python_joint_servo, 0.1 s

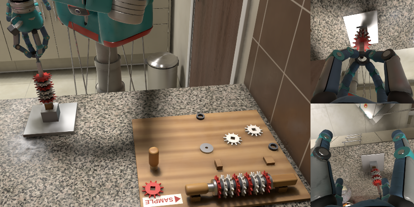R joints 100 13 -52 86 97 -110 5, 350 60 1178, 0 0 -100, 0 100 0, 126, tips 0 -73 123, 72 0 123, 0 72 123, -72 0 123. L joints 86 66 -61 101 -77 102 53, 452 273 1141, -1 0 -100, 100 -4 -1, 22, tips 0 17 122, 17 0 122, 0 -18 122, -18 0 122. Torso joints 499. Base. Camera 801 1115 1568, -57 -57 -59, -70 71 0
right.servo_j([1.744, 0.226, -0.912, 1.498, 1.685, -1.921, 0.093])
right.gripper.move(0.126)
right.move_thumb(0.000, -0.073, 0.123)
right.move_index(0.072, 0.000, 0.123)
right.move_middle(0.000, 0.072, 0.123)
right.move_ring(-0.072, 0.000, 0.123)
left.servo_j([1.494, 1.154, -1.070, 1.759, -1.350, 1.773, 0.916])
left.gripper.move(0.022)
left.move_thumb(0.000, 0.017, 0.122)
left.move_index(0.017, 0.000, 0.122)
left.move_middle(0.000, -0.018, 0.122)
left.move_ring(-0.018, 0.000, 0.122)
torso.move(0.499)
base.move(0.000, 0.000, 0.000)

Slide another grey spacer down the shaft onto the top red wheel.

left.servo_j([1.489, 1.154, -1.071, 1.766, -1.352, 1.768, 0.921])
left.gripper.move(0.007)
left.move_thumb(0.000, 0.005, 0.116)
left.move_index(0.000, 0.001, 0.114)
left.move_middle(0.000, 0.000, 0.112)
left.move_ring(-0.002, 0.001, 0.114)
